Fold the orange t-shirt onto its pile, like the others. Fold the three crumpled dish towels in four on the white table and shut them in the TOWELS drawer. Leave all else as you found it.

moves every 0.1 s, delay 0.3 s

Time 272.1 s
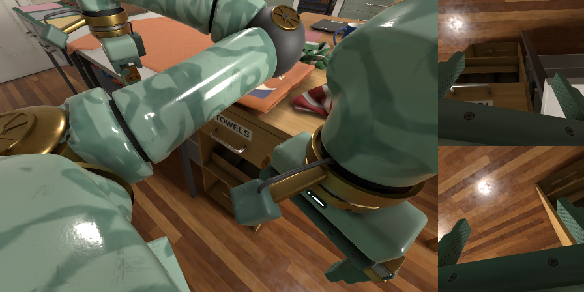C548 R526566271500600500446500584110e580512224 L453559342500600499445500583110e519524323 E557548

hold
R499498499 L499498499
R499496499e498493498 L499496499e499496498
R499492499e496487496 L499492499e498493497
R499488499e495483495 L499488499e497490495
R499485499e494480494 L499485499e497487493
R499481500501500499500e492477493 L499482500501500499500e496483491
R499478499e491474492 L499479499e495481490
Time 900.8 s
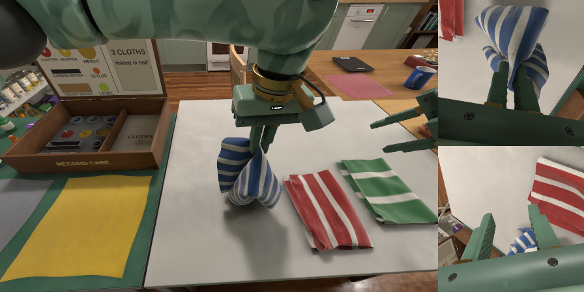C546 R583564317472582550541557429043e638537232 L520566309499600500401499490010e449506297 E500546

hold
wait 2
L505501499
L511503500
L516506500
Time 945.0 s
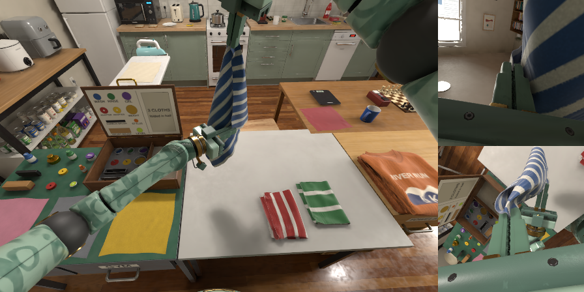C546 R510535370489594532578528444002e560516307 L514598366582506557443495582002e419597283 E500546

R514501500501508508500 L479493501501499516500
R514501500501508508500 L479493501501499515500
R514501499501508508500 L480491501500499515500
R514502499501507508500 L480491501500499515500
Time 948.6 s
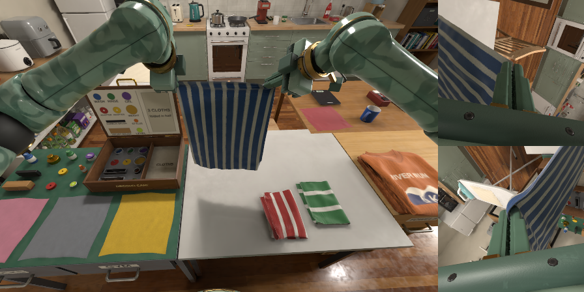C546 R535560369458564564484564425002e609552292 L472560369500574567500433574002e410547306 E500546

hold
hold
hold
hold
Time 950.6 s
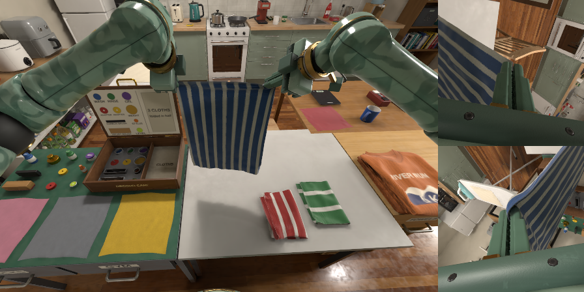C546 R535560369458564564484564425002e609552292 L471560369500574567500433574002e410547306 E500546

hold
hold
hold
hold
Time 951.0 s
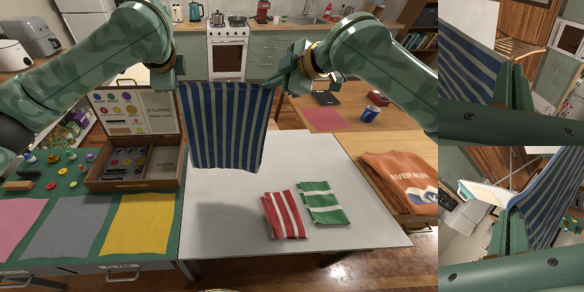C546 R535560369458564564484564425002e609552292 L471560369500574567500433574002e410547306 E500546

hold
hold
hold
hold
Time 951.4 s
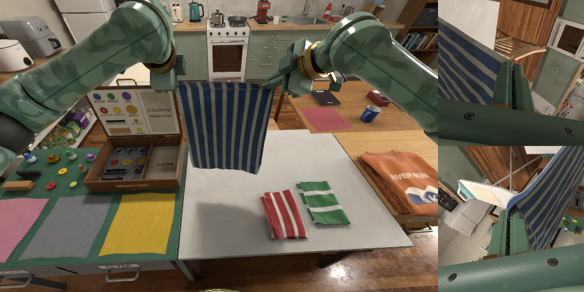C546 R535560369458564564484564425002e609552292 L471560369500574567500433574002e410547306 E500546

hold
R500503499e501504500 L500504500e499502500
R501510499e501510501 L500510500e498505501
R501518500e501517501 L499517500e496510502
R500523501e502521502 L499523500e495514502
R500528500e502525501 L499528500e495519502
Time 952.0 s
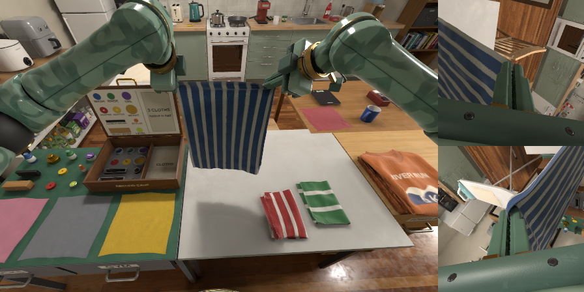C546 R535560369458564564484564425002e609552292 L472561369500574567500433574002e410546306 E500546

R501527500e502525501 L499527500e496519502
R501521500e502521502 L500521500e497516503
R501520499e502520503 L500520499e498516503
R501521499e502521503 L499520499e498517503
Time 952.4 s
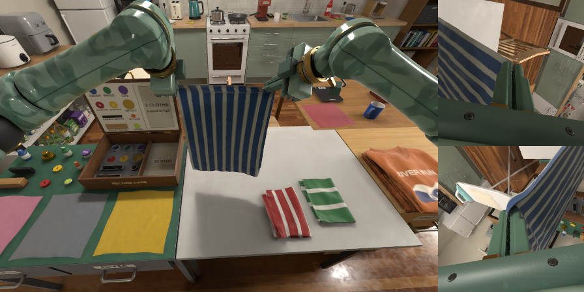C546 R534563367458564564484564425002e610552290 L471562367500574567500433574002e408543304 E500546

R500519500e502520503 L499520500e498516503
R500519499e501520503 L499520500e497515503
R500519499e502519503 L499519499e497514503
R501519499e502519503 L500518499e497514504
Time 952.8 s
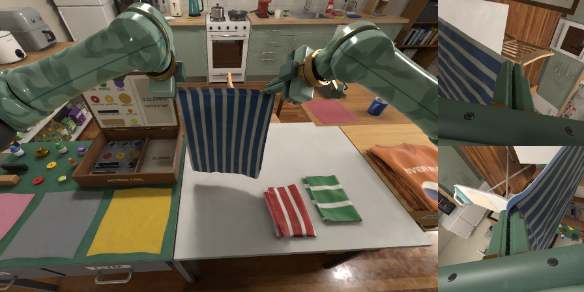C546 R535563365458564564483564425002e611552289 L471562365500574567500433574002e407542303 E500546

R501517499e502519504 L500516499e498513504
R501511499e502516505 L500511499e498509504
Le498501502
hold
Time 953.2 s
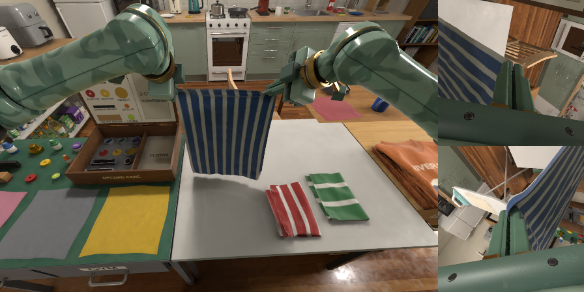C546 R535562362458564564484564425002e612552288 L472562363500574567500433574002e406540302 E500546

R500498498
hold
hold
hold
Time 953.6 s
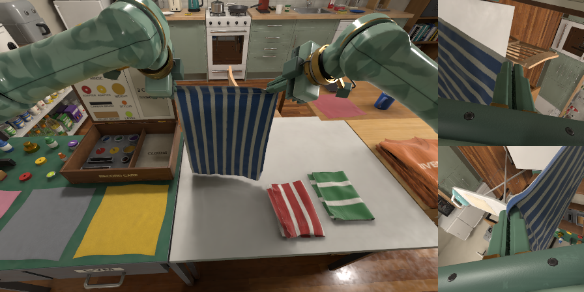C546 R535560361458564564484564425002e612552287 L472560361500574567500433574002e405537302 E500546

hold
hold
hold
hold
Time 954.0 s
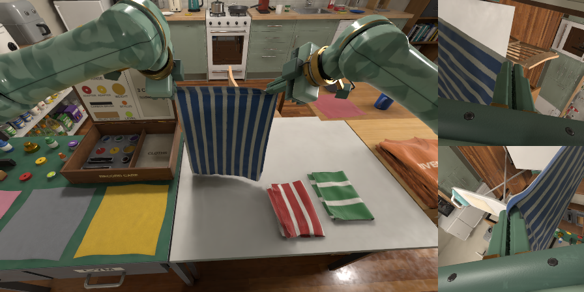C546 R534560361458564564484564425002e612552287 L471560361500574567500433574002e405537302 E500546

hold
hold
R501504494499500500500 L500505493499500500500
R502510488497500499500 L501511487497500500500
R503517481496500499500 L502517481495500500500
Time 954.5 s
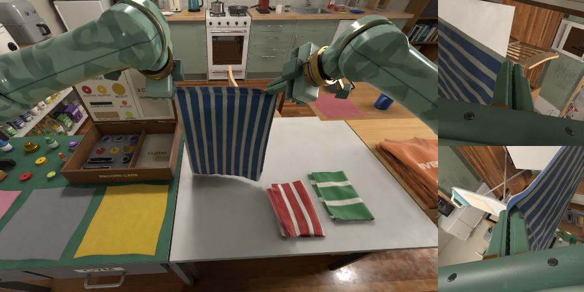C546 R534560361458564564484564425002e612552287 L472560361500574567500433574002e405537302 E500546

R504520476495499499500 L502520477494500500500
R503521474494499499500 L502522474493500500500
R502521473493499499500 L501521473493500500500
R501521472492498499500 L500521472492500500500
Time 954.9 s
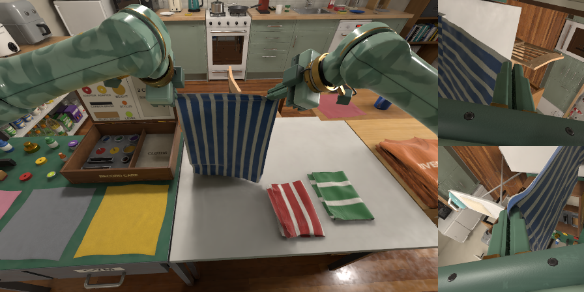C546 R535564356458567562484562423002e614553285 L472564356500577564500436577002e404538301 E500546

R501519471491498499500 L500520471491499500500
R501518471491498499500 L500518471490499500500
R501518470491498499500 L500518471490500500500
R500518470491498500500 L500518471491500500500
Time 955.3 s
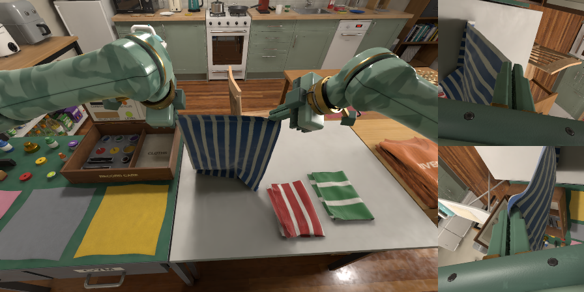C546 R536573345458572554486554417002e618554280 L472573345501583556500444583002e402539300 E500546

R500518470491498500500 L500518470491500500500
R501518470491498499500 L500517470491500500500
R501517470491498499500 L500518470490500500500
R500518470490497499500 L500518470490500500500
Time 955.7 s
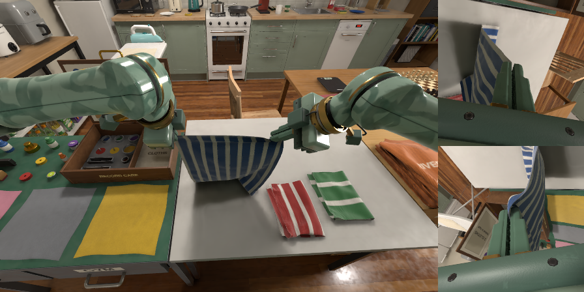C546 R536580333457579544489544411002e621555276 L472581333500589545500455589002e400539300 E500546

R500518470489497499500 L500519470489500501500
R501518471490497500500 L501518471489500501500
R501518471490498500500 L501518471489500500500e500510500
R500519470490498499500 L501519471490500500500
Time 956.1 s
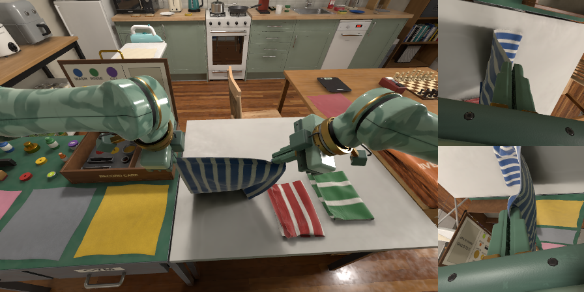C546 R536588321456584532492532406002e624556273 L472588321500594533500467594002e399540299 E500546

R500519470490497499500 L500519471490500500500
R500519471490497500500 L500519471490500500500
R501519472490497500500 L500519471489500500500
R500520472490497500500 L500520472489500500500
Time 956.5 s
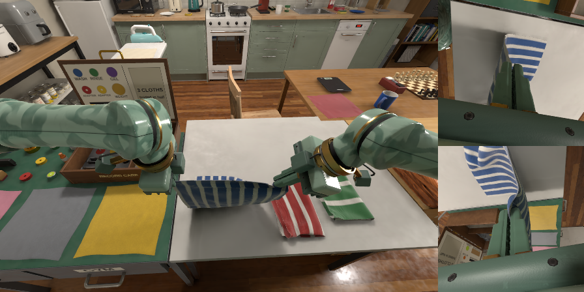C546 R536596309455587519495518402002e626557269 L472596309500598519500481598002e400543299 E500546

R500519473490498500500 L500520473490500500500
R500515478492498499500 L500516479492500500500
R501511485494499499500 L500510485494500500500
R500505492 L500505492
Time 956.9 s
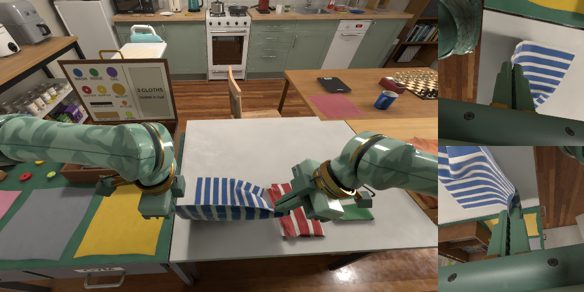C546 R536604297455589504499504400002e627559266 L472604297500600504500496600002e400548299 E500546

R500502497
hold
hold
hold
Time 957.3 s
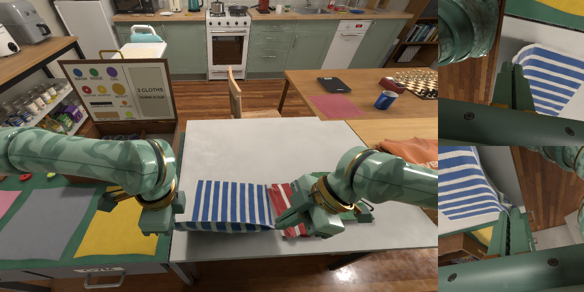C546 R536609290455589496500496400002e627561265 L472609290500600495500505600002e400552298 E500546

hold
L499500500
hold
hold
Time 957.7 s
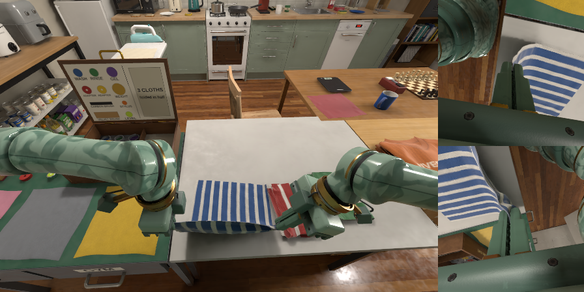C546 R536609290455589496500496400002e627561265 L472609290500600495500505600002e400552298 E500546

L500500500
hold
hold
hold
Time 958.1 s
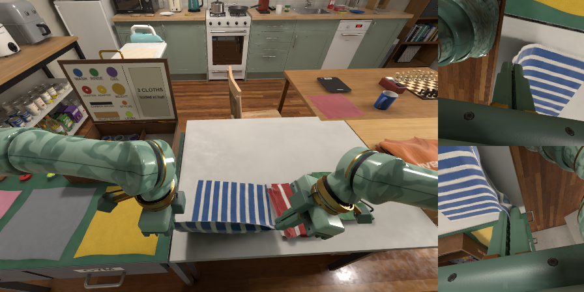C546 R536609290455589496500496400002e627561265 L472609290500600495500505600002e400552298 E500546

hold
R502500505497501500500 L501501506498501500500
R504501511495504500500 L503502513497501500500e501506500
R505503517493507499500 L505503520496502499500
R506504520491508499500 L506504525496502499500
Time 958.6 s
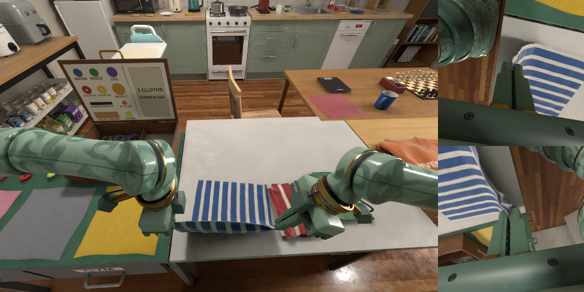C546 R536609290455589496500495400002e627561265 L472609290500600495500505600002e400552298 E500546

R507503522490509499500 L506505528495502500500
R507503522491509499500 L507505527495503500500
R505503517493507499500 L506504521497502500500
R504502512495505500500 L504502514498501499500
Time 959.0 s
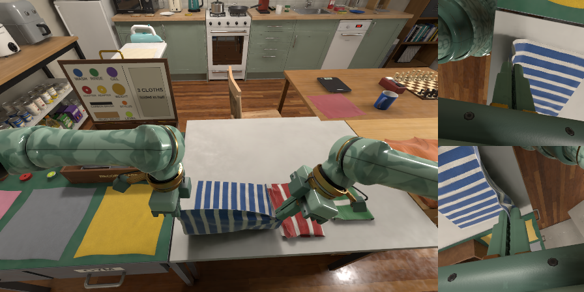C546 R538610297455589490490484402002e626561267 L475611299500599489503511599002e402555299 E500546

R502500506498503500500 L501500507
hold
hold
hold
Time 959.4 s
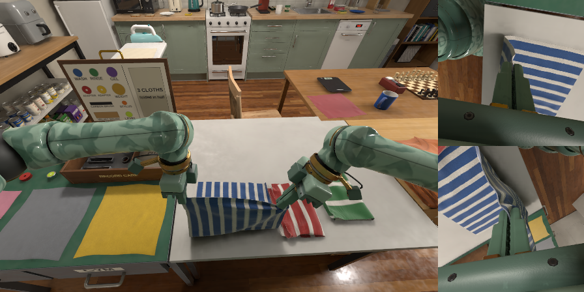C546 R540612304454588486481475405002e624561270 L477612307500599484505516599002e406556300 E500546

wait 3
R500502499 L500502500
R500508499499500500500e500509501 L500508500e501500504
R500516500e501518502 L500516500e500502508
R500523501e501525503 L500523500499500500500e500508509
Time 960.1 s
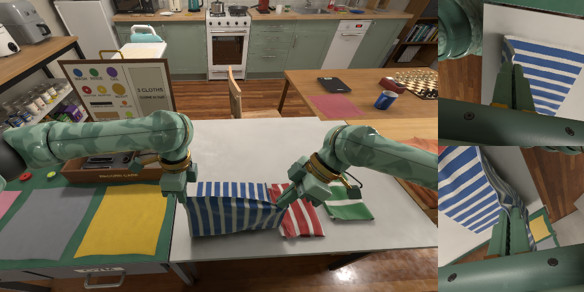C546 R540612304454588486481475405002e624561270 L477612308501599484505516599002e406556300 E500546

R500528501e501526502 L500528500e500513508
R500525499e501524502 L500525499e500514508
R500522498e502523502 L500522499e500515508
R501520500e502522503 L500520500e500515508
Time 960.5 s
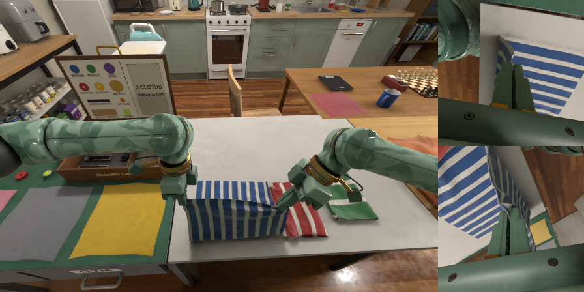C546 R540613302454588485481474405002e624562269 L477613306500599484505516599002e406552301 E500546

R501521500e502523503 L500520500e500515508
R500521500e502523503 L500520500e500514508
R500519499e502522503 L500519499e500512509
R500513499e503519504 L500514499e500508509
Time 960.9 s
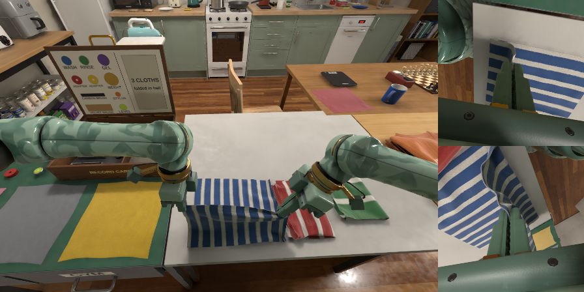C546 R540614299454588485481474405002e625563266 L477615302500599483505517598002e406549300 E500546

R500506499e502512503 Le501501507
hold
hold
R500500499
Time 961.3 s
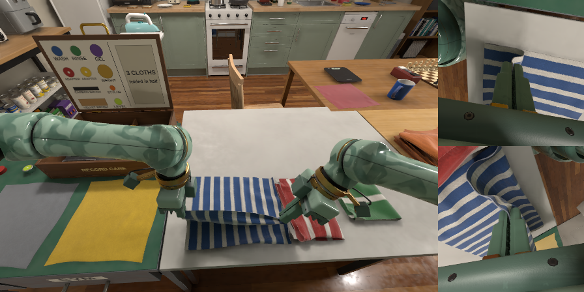C546 R540612295454588486481474405002e626563263 L477613298501599483505517598002e405545300 E500546

hold
hold
hold
R500500503498503499500 L500500503
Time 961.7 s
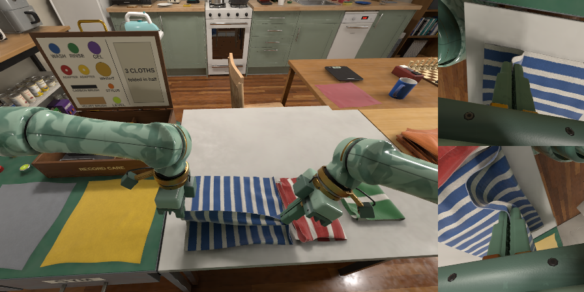C546 R540611294454588486481474405002e626563263 L477612297500599483505517598002e406543300 E500546

R500500507496505498500 L500500507499501500500
R501500510494507498500 L501500512498501500500
R501500512493509498500 L501500515497501500500
R501499514492510498500 L501499516496500500500
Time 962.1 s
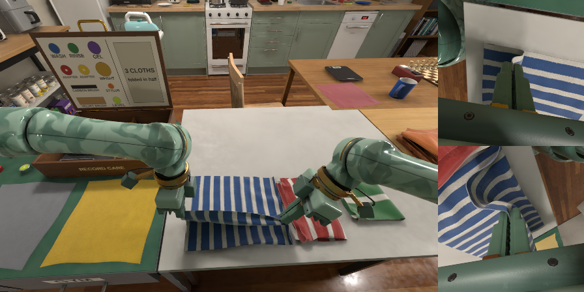C546 R540611295455588485479474406002e626563264 L477612298500599483505517598002e406543300 E500546

R501499515492509498500 L500500515496500500500
R500500514492509498500 L500500515497501500500
R501500514491510497500 L501500515497501500500
R501500514491510497500 L501500515497501500500
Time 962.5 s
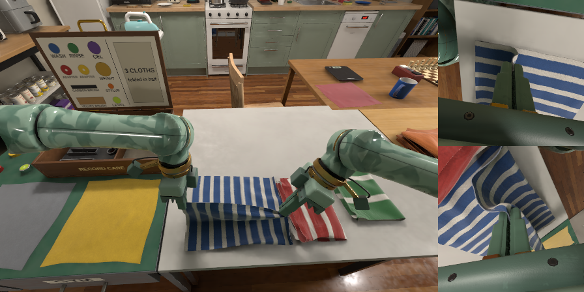C546 R541611300455588482467465412002e624563267 L478612304500598479506521598002e407544301 E500546

R501500514492510497500 L501500515497501500500
R500501514492510497500 L501500515497500500500
R501501514492510497500 L501501515497500500500
R501503514492509497500 L500503514497500500500
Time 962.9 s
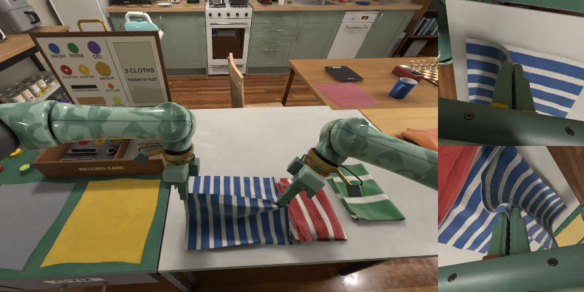C546 R541611306456587477454456422002e620562272 L478612310500597474507526596002e410544302 E500546

R501506513492509497500 L500506513497500500500
R501509513493510497500 L500509513497500500500
R501511514493510496500 L501511514497500500500
R501512514492510496500 L501511514497500500500
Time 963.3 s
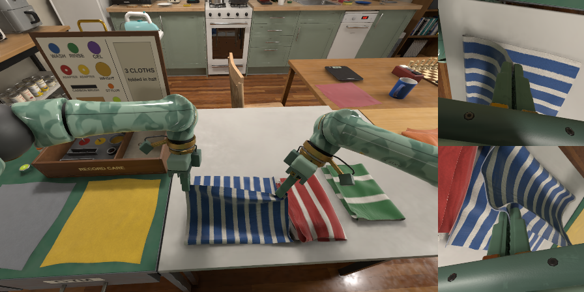C546 R542612312456586473442450436002e617562276 L479613317500595470508530595002e414545303 E500546

R500512514492510497500 L501512514497500500500
R501512514492510497500 L501512514498500500500
R501512514492509496500 L501512514498500500500
R501512516493509496500 L500512515497500500500
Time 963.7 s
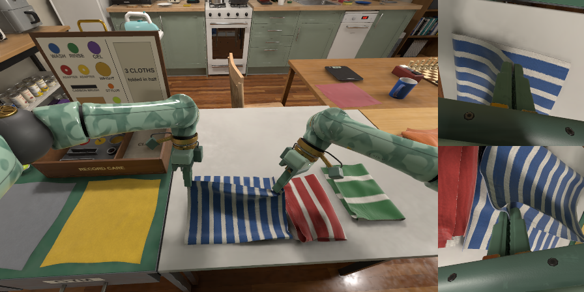C546 R542617318456585469431447451002e613563281 L479617323500594465508535593002e419549304 E500546

R501512516493509496500 L500511516497500500500
R501509512494507497500 L501509513497500500500
R500506508496505498500 L501506508
R500503504498503498500 L500503503
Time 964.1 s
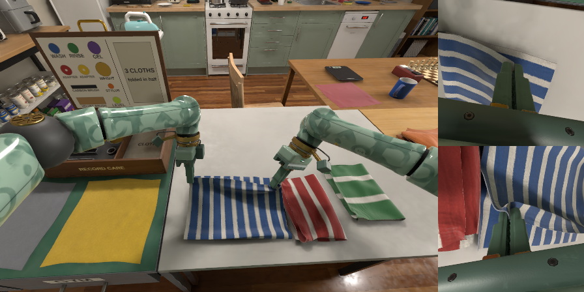C546 R543622324456583465423445467002e607564285 L479623329500592461508539592002e426553305 E500546

hold
hold
hold
R500500502500500501500 L500500501499500500500
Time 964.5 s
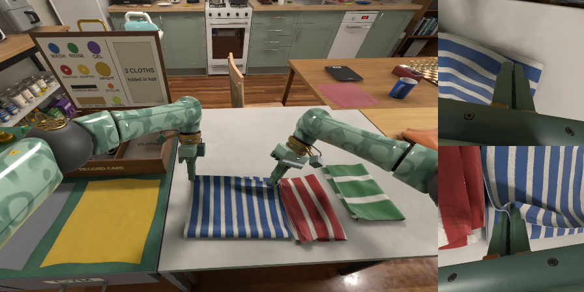C546 R543625328456582463419446477002e603565288 L480626333500591458508542591002e431556305 E500546

R500500506499501501500 L500500502498499500500
R499500509499502501500 L500501503498499501500
R499500510500502501500 L500501504498498501500
R500500510500502502500 L499502504498498501500
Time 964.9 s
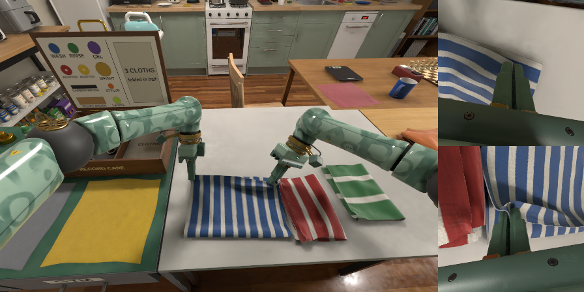C546 R543625329456582463419446477002e603565288 L480626334500591458508542590002e432556305 E500546

R500501509500502502500 L499502503498498501500
R500503508499502501500 L499504503
R500505507499503500500 L500506503498500500500
R499506505499503500500 L500506502
